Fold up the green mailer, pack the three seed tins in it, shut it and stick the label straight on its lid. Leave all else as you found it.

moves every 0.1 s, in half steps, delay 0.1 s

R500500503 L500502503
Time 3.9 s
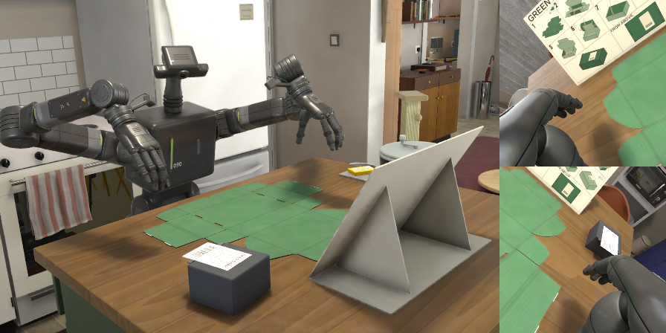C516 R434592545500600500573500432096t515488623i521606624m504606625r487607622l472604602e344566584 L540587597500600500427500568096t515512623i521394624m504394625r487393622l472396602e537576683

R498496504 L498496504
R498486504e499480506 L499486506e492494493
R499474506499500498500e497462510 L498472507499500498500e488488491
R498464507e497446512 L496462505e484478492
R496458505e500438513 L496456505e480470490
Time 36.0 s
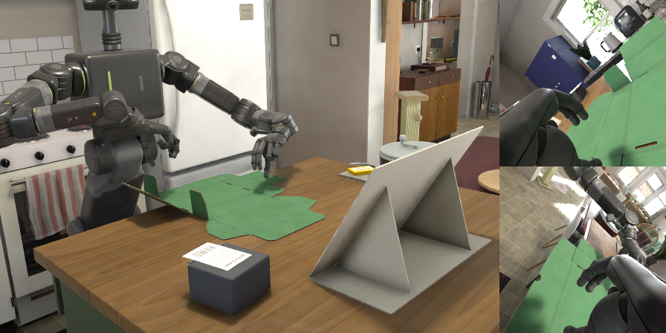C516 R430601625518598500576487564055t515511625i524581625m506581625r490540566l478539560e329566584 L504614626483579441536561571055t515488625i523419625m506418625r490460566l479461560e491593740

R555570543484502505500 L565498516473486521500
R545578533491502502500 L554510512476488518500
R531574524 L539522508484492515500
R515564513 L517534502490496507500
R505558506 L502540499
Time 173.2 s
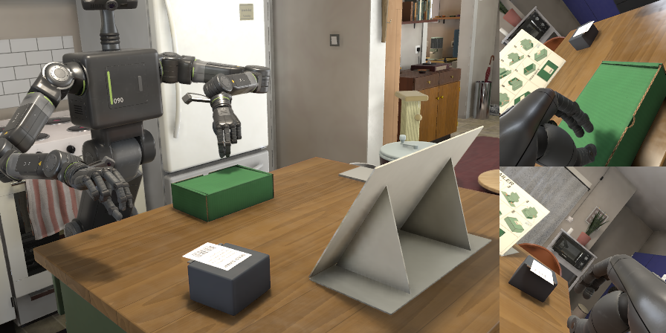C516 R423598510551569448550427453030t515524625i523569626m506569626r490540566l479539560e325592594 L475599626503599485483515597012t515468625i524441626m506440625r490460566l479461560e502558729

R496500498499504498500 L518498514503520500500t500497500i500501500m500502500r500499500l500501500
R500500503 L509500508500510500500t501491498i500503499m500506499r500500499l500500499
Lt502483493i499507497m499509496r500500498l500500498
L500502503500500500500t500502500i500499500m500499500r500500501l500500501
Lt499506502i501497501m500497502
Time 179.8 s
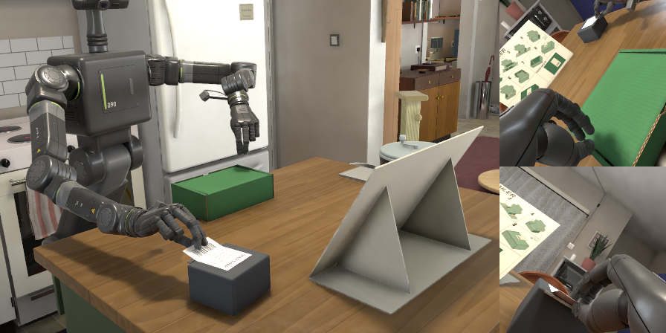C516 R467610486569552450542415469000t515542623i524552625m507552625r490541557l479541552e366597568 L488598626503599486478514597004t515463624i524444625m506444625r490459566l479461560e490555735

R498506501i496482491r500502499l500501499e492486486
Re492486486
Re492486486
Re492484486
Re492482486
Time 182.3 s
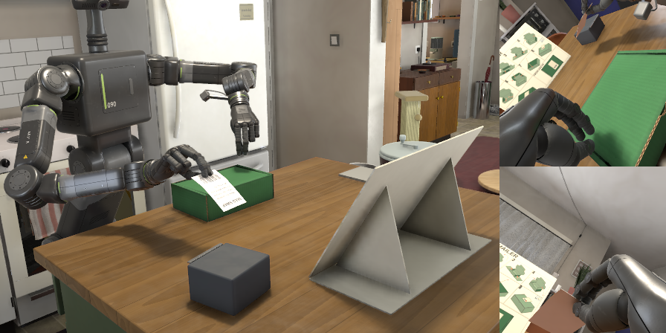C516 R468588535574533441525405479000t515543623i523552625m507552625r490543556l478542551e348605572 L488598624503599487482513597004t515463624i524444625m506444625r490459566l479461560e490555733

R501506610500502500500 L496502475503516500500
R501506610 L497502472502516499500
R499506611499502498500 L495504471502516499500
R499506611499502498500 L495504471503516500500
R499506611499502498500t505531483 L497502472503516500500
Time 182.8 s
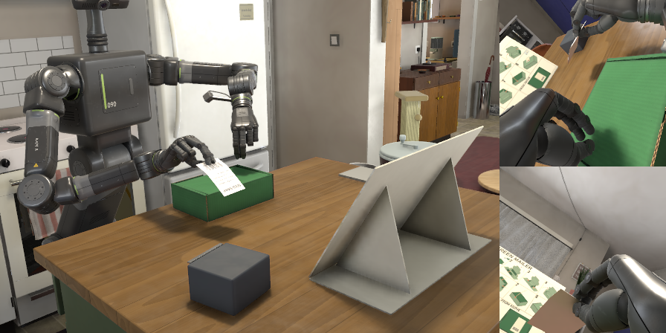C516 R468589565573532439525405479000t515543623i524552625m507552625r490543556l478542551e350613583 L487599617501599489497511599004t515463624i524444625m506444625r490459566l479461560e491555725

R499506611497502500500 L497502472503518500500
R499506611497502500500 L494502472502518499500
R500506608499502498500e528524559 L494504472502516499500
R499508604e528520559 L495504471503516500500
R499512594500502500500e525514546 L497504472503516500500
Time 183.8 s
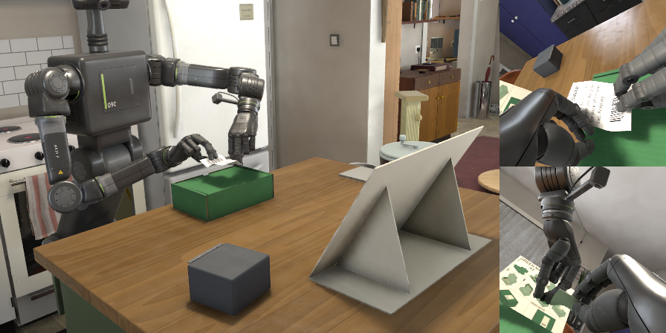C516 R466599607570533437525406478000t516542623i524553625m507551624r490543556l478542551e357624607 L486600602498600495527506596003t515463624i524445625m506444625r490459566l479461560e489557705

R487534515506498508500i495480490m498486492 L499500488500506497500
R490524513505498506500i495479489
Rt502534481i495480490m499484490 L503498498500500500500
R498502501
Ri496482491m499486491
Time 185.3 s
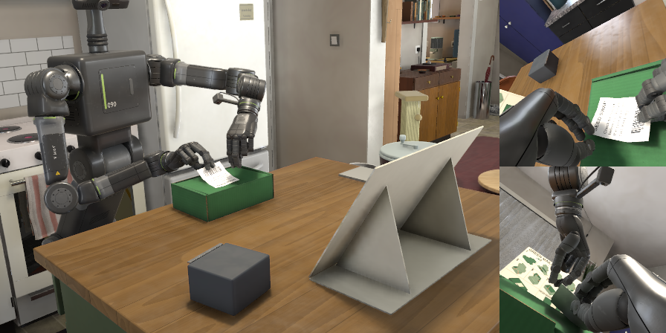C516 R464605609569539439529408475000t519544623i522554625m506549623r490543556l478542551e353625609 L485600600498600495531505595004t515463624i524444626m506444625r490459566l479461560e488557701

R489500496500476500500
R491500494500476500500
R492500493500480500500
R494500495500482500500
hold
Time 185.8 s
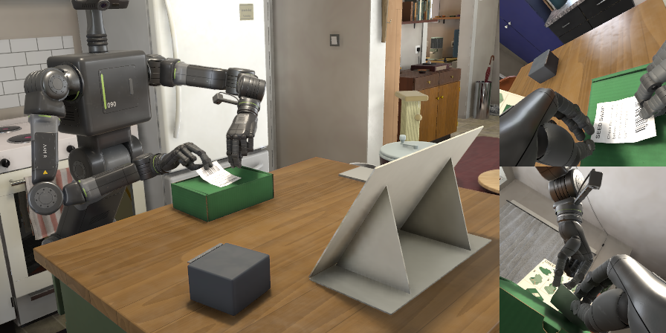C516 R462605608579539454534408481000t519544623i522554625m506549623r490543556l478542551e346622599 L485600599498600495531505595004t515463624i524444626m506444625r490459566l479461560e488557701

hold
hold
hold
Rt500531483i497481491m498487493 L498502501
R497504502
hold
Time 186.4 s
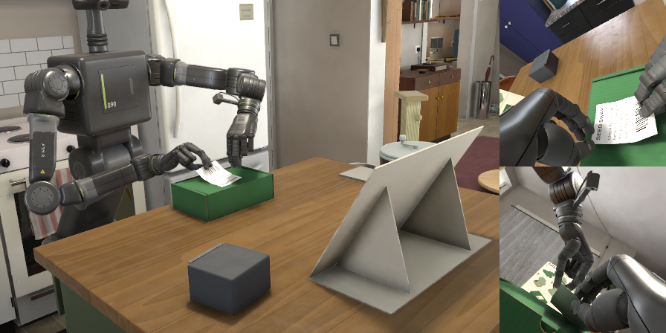C516 R462605608581539456535408482000t519544623i522554626m507549624r490543556l478542551e345621597 L485600600498600495531505595004t515463624i524444626m506444625r490459566l479461560e488557701

R500502503
hold
hold
R498502501497498502500
R500502503495498506500
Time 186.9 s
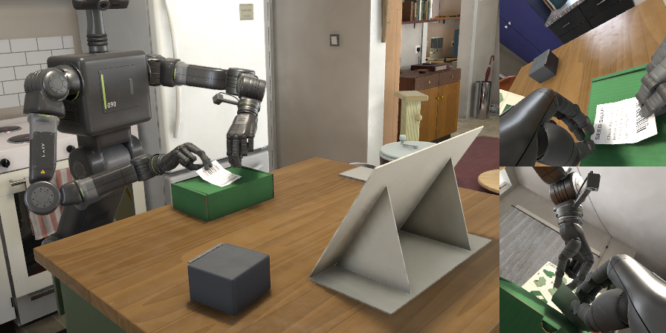C516 R462605608581539456535408482000t519544623i521554626m507549624r490543556l478542551e345621597 L485600600498600495531505595004t515463624i524444626m506444625r490459566l479461560e488557701

R501502504493500508500
R501502504492500509500
R501504504492500509500
R500502503493500508500
R500502503
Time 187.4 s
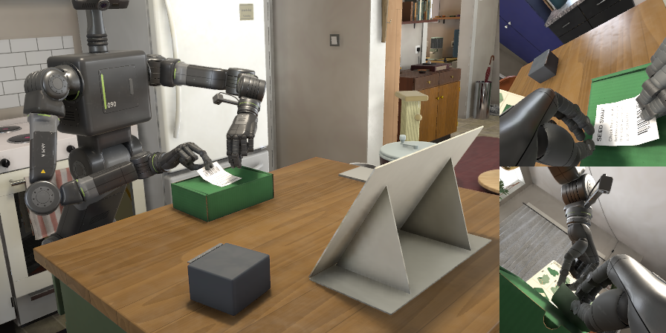C516 R463605608578542453542410488000t519544623i521554626m507549624r490543556l478542551e346621596 L485600600498600495531505595004t515463624i524444626m506444625r490459566l479461560e488557701

Rt499531482m498487491
hold
hold
Ri498480490m500488493 L481514485
L464528469e491502472
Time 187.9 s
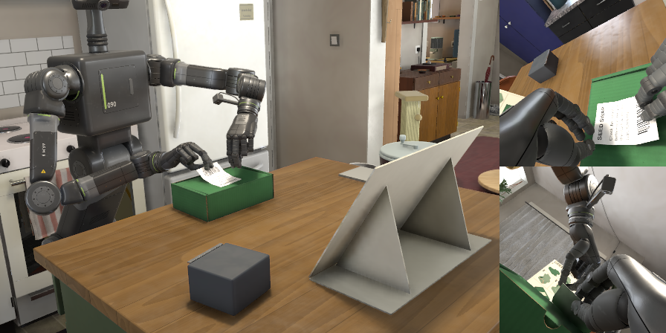C516 R463605609577543453543410489000t518544623i521555626m505549623r490543556l478542551e346621596 L485600599498600495531505595004t515463624i524444626m506444625r490459566l479461560e488557701

L463534471
Ri497481491m501488493 L474530479
L484532489
Rt499524488i498486494m501490494 L494530499
Rt500508497i500495498m501497498 L500520503
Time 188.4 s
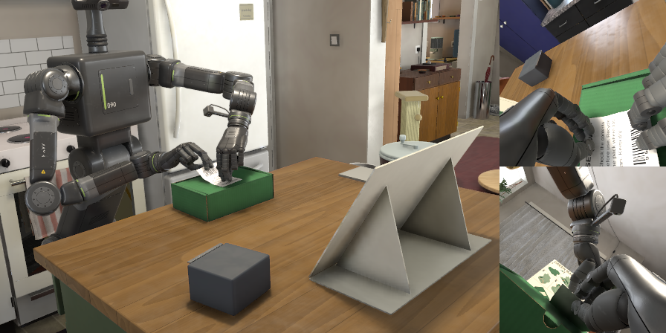C516 R463605608577543453543410489000t517544623i522554626m504549624r490543556l478542551e346621596 L478608593498600495531505595004t515463624i524444626m506444625r490459566l479461560e485560695

R498504501t500499500i501500500m501500500 L500514503
Rt500499500i500501500m500501500e502496493
Rt500498500i500502500m500502500
Ri500502500m499502500 Lt499502501
Rt500499500i500502500
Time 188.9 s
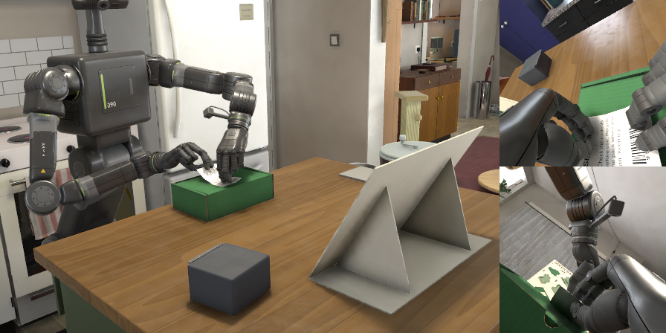C516 R463605609577543453543410489000t518541623i523556626m504552624r490543556l478542551e346620595 L478609593499600495531506595003t516462624i524444626m506444625r490459566l479461560e485561695

hold
Rt500498500i500502500m500502500
Rt499493500i500503500m501506500r500499502l500499501
R500504500t497491501m502507501r500498506l501498505 Lt499503500
Rt496491501r500499505l500498504
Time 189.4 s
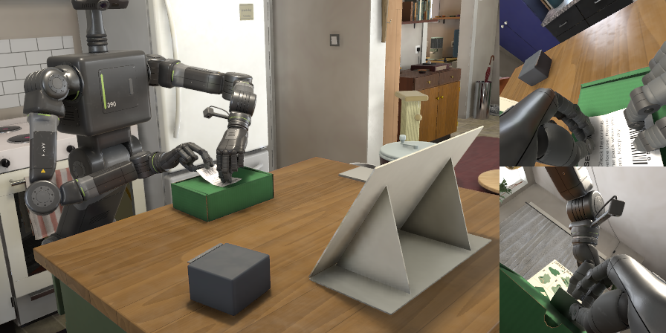C516 R463605609577543453543410489005t518537623i523559626m504556624r490542557l478541551e346620595 L478609593498600495531506595003t515462624i524444626m506444625r490459566l479461560e485561695

Rt496491501i501502500m502504501r500499503 Lt498503500
R492502506t496489500i501505500m501506500r500498503l501498503
R484500515t496490500r500498504
R477498523m500504500 Lt497503501m500499500
R473500528l500500501
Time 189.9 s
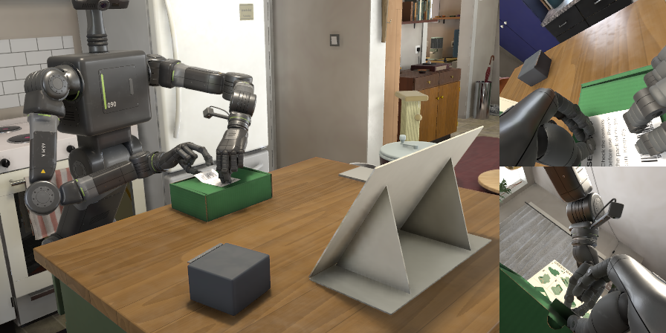C516 R461605610577542453543410489025t514524625i524564626m506564625r490539564l479538557e346621596 L478609593498600495531506595003t518462624i524444626m506444625r490459566l479461560e485561695

R475500529t499498499r500501501l500501501 Lt495503501
R474500525500500500500t501499499r500501501 L501510504t494504501i500499499
R456494508t502500499r500501501l500501501 L502496503t493504501
R436488486502504499500t502497500i500504500m500504500l500500501 L499482508i500499500
R425486457504514499500t501491500i500509500m500509500l500500501 L475480529t497501500
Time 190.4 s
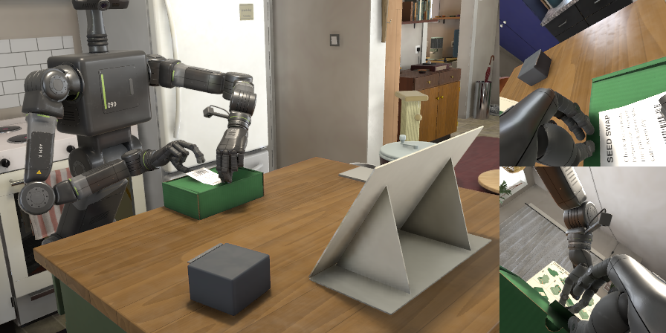C516 R453604613577542453543410489027t514523624i524565626m506565625r490540565l479539559e341621597 L478608593498600495531505595006t513465625i524444625m506443625r490459566l479461560e485561695

R424490440506524498500t501484500i500514500m500514500 L453490551t502498500
R430494430508532497500t500483499i500513500m500513500 L463510541t503497500
R437496430508534497500t499486499e463488498 L488526517t503498500e502502513
R439496426509536498500e469488496 L500528503
R442496426509534498500 L502514499500498500500
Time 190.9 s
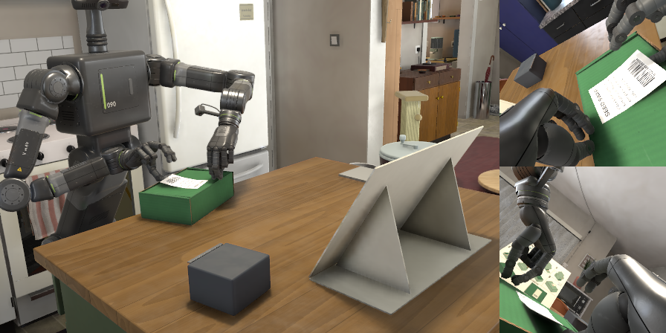C516 R434601595565544438536411473061t516505623i524581626m506581626r490540566l479539559e326617595 L471608601499600494531506595005t515463625i524443625m506443625r490459566l479461560e487560703

R452500441508528497500t499503501 L500498500
R465502457506522498500t499505501 L495484504
R480500477502512499500t500506501 L475480527
R494500495t500505501 L458492550
Rt501504500 L466512541
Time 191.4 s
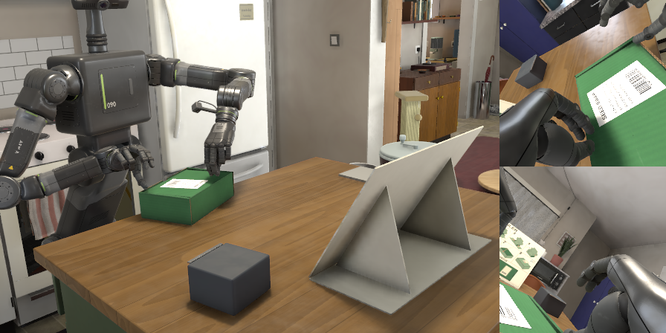C516 R424601583553547429528412463058t515508624i524581626m506582626r490540566l479539559e320615594 L468606604499600495530505595005t515463625i524443625m506443625r490459566l479461560e488558705

R501502504500502500500 L488526517
L498526504
L502512499
L500482500
L504452505t500503500i500498500m500498500e506464505
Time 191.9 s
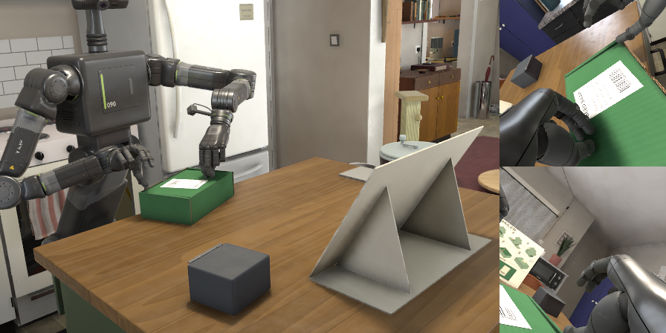C516 R424601583552547429528412462055t515512624i524581626m506582626r490540566l479539559e320615595 L465609608499600495530505595005t515463625i524443625m506443625r490459566l479461560e489560709

L521440527498496501500t500508500i500492500m500492500
L537454555498490501500t500513500i500487500m500487500
L550472575498486501500t500517500i500483500m500483500
L557488585498484501500t500518500i500482500m500482500
L557496585498484501500t500514500i500487500m500487500
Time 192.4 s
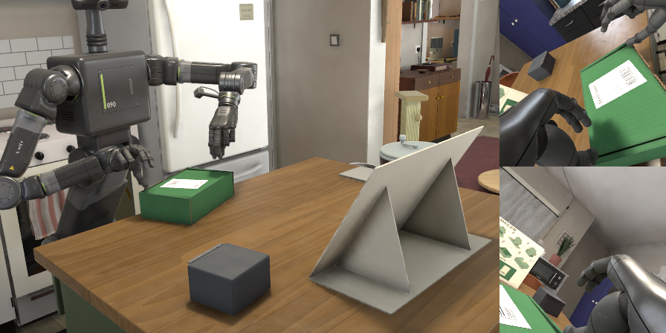C516 R424601583552547429528412462055t515512624i524581626m506582626r490540566l479539559e320615595 L473597620499600493522507597034t515477625i524428626m506428625r490459566l479461560e491554721

L559498584497484500500e491486594
L556496580497484500500e486486591
L554496577500484500500
L543500563501488502500
L532500546500492500500
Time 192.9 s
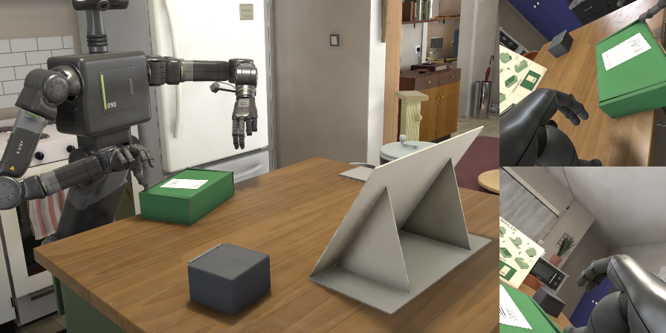C516 R424601583552547429528412462055t515512624i524581626m506582626r490540566l479539559e320615595 L488595642500600491508509599055t515488625i524418626m506418625r490459566l479461560e488552745

L518500524
L505502506500498500500
hold
hold
hold
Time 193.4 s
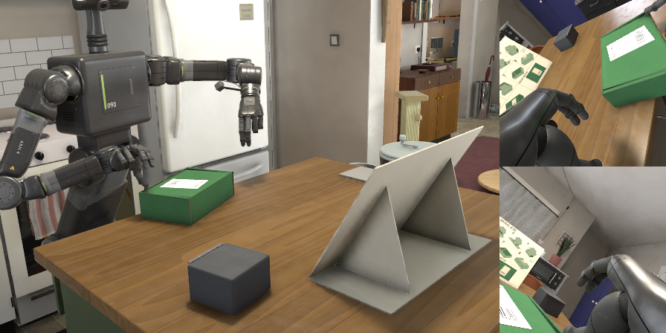C516 R424601583552547429528412462055t515512624i524581626m506582626r490540566l479539559e320615595 L492595647500600491504509599055t515488625i524418626m506418625r490459566l479461560e486552752

L499502498
L500502497
R500502497 L499502496
hold
hold
hold
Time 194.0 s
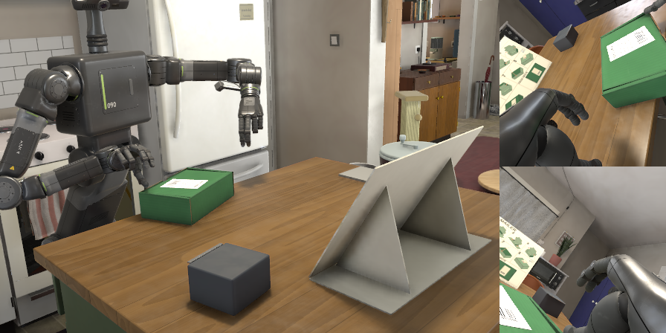C516 R424601583552547429528412462055t515512624i524581626m506582626r490540566l479539559e320615595 L492595646500600491505509599055t515488625i524418626m506418625r490459566l479461560e486553751

R503482488502494503500 L468508504501506494500t500501500i500498500m500498500
R509464476505488506500 L432514509500512490500t500507500i500493500m500493500
R516472478507478512500 L406518511500516487500t500509500i500491500m500491500
R522492489509472516500 L396518512501518484500
R526500495513468518500 L392520510501520484500e502498493
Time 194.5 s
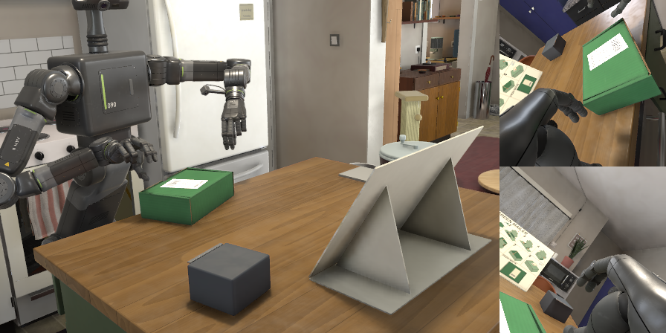C516 R427596580557553437538415463055t515512624i524581626m506582626r490540566l479539559e320611588 L477598648507599491514508599069t515495625i524411626m506411625r490459566l479461560e485553753

R528502497513468518500 L391520502501522484500
R529502495512468519500 L396522486500524487500
R528504494512468519500 L403524468500526490500
R525504493512470516500 L416520459500524493500
R523504497510474513500e506434445 L430516458501522494500
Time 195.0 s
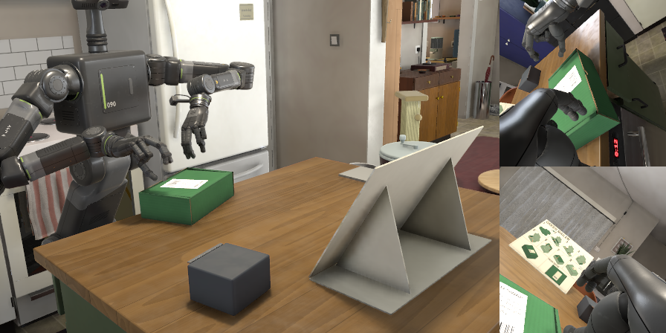C516 R435596580561569461562428469055t515512624i524581626m506582626r490540566l479539559e320597572 L449603644517598488536505593073t515498625i524409626m506409625r490459566l479461560e488556743

R522502503508476511500e518412434 L442516464499518496500
R519500505506482508500e526400432 L462516473499512498500
R510500503504490505500e526404445 L479512483499506498500
R503502498504494505500e519412458 L486510488499504498500
R506502501504494505500e519420465 L486510491500504500500
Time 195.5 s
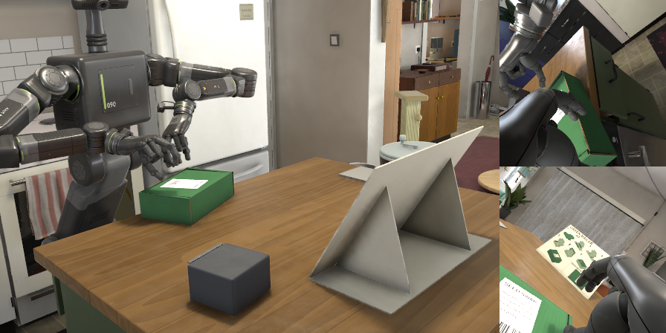C516 R439596580561575475572434476055t515512624i524581626m506582626r490540566l479539559e325576557 L438606636519597486547503588074t515498625i524409626m506409625r490459566l479461560e490561726

R507502502502492503500e525424473 L486512488500504500500
R505502496501494504500e520424477 L486512488499504498500
R506502498504494505500e519430483 L486512488499504498500
R507502502504492505500e524436489 L486510488499504498500
R506502501502492506500e521436491 L486512488500504500500
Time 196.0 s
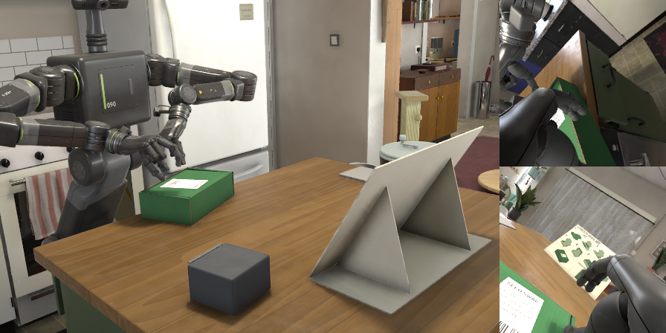C516 R441597580559578481575438478055t515512624i524581626m506582626r490540566l479539559e330556550 L435609632519597485550503586074t515498625i524409626m506409625r490459566l479461560e489563720

R509502498502490506500 L490524480500504500500
R512502499503488508500 L493538468
R509504498503490508500e532424499 L506534468
Re522440499 L522518476498504501500
L536506488498510501500
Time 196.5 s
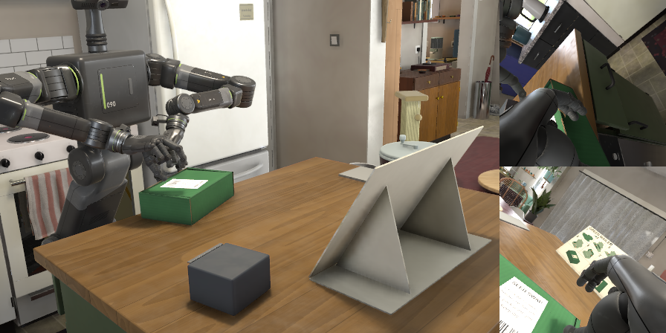C516 R443597579556582488580442483055t515512624i524581626m506582626r490540566l479539559e336541549 L434615625519597485553503585074t515498625i524409626m506409625r490459566l479461560e488567713

L540500493499514498500e510466513
L542500493499518498500e508464511
L544502489500520500500e508468511
L544502489500520500500t499500499e506474508
L543502490500520500500t499497500i500502500m500502500r500500499e505480506
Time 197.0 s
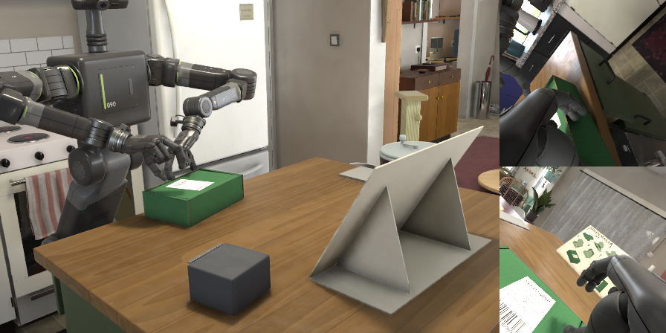C516 R443597579556582488580443483055t515512624i524581626m506582626r490540566l479539559e337538549 L445615622516597482565503576074t516498625i524409626m506409625r490459566l479461560e490561716

L544502492500520500500t499492500i500504500m500504500r500500497l500500498e504484505
L544502492500520500500t500490500i500505500m500505500l501500497
L541500491498520501500t499494500i500502500m500503500r500500497
L537500492498518501500t499500500i500499500m499500500r500500497l501499497
L524482499499512498500t499504500m500498500r500500497
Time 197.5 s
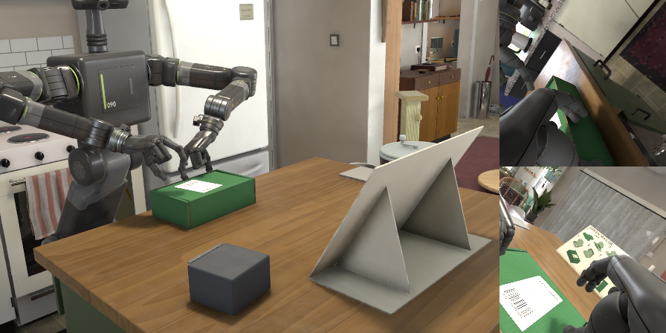C516 R443597579556582488580443483055t515512624i524581626m506582626r490540566l479539559e337538549 L456615619512597479577504563061t516489625i524413626m507413625r490460563l479461557e490559716

L503454508t500504500i500498500r500499498
L502440509500494500500t500504500i500498500r500499500
L512444506501480504500t500505500i500498500m500498500r500500504l500500503e505462514
L524464502500470507500i500498500m500498500r499500504e505470519
L531484501499464508500e503476520
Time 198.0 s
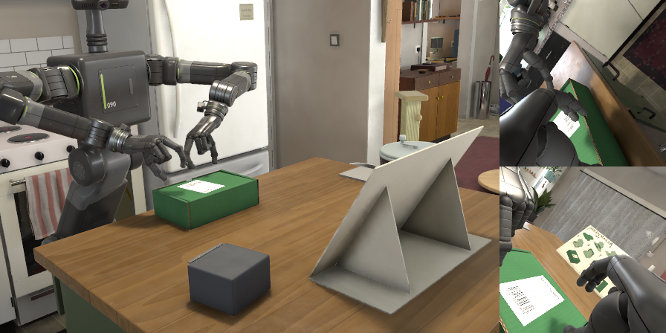C516 R443597579556582488580443483055t515512624i524581626m506582626r490540566l479539559e337539549 L460603619512597480573505568070t515495625i524410626m507410625r490459563l479460557e491554718

L531498501499462508500i500499500r500500502l500500502e502484519
L530500503500464507500t500501500l500501501
L528500501500464507500
L527498502499462508500
L527500502500462510500
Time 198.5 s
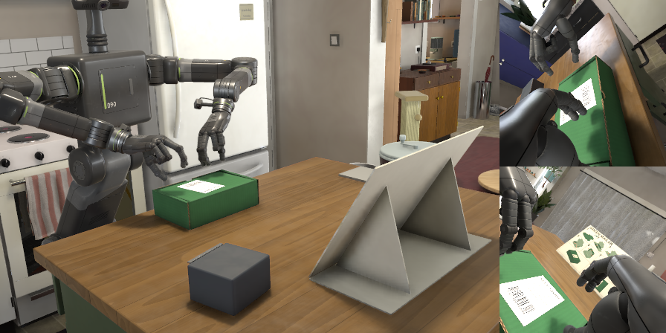C516 R443597579556582488580443483055t515512624i524581626m506582626r490540566l479539559e337539549 L468602619511598484546509588073t515497625i524409626m507409625r490459566l479461559e491551722

L528500501502462509500
L528500501500462507500
L528500501500462507500
L530500503500462507500
L530498503500462507500
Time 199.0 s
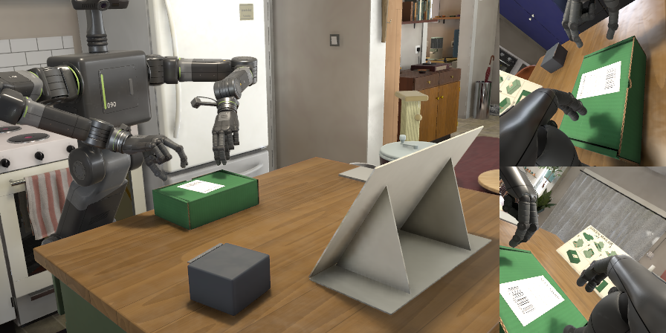C516 R443597579556582488580443483055t515512624i524581626m506582626r490540566l479539559e337539549 L476601619508599488512511599073t515497625i524409626m507409625r490459566l479461559e491550725

L530498503499462508500
L528500501499462508500
L527500502499464508500e500494497
L524502502499464508500e500496497
L520506503498464511500
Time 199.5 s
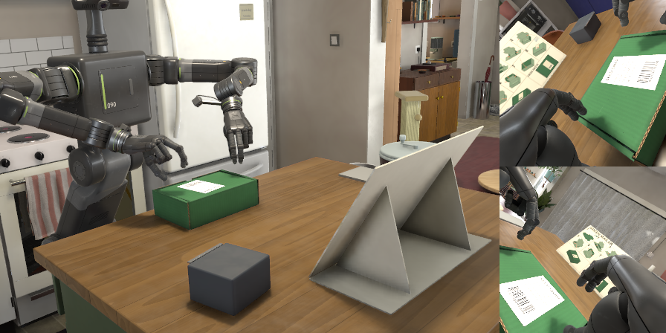C516 R443597579556582488580443483055t515512624i524581626m506582626r490540566l479539559e337539549 L484601619504599489476511596073t515497625i524409626m507409625r490459566l479461559e491551725

L511510504497464512500
L505514506495464514500
L502512506494464512500
L501514504492464513500
L502514503494466515500
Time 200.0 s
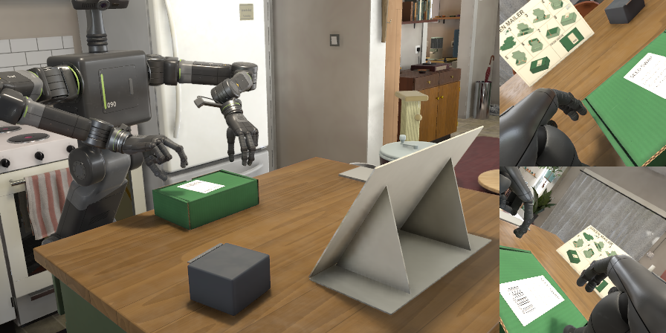C516 R443597579556582488580443483055t515512624i524581626m506582626r490540566l479539559e337538549 L486603620496599485444510583073t515497625i524409626m507409625r490459566l479461559e491555725

L502514503495470514500
L501510504497476510500
L498508504498486504500
L500502503498494501500
hold
